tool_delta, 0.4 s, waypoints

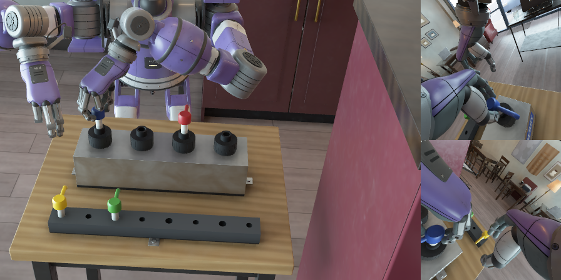R -304 762 984, 0 100 1, 36 1 -93, 47, tips 15 18 124, 23 80 125, 6 81 125, -10 41 65. L -217 773 1052, -3 100 1, 69 2 73, 27, tips 14 -26 124, 24 -68 125, 6 -68 126, -10 -43 56. Base. Camera 1789, 3 63 78, 100 -5 0

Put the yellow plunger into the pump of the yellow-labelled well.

R484590538499500461496t500498500i500497500m500497500r501500501 L490508471500500500519t501509500i500491500m500491500r500503507 B500500500
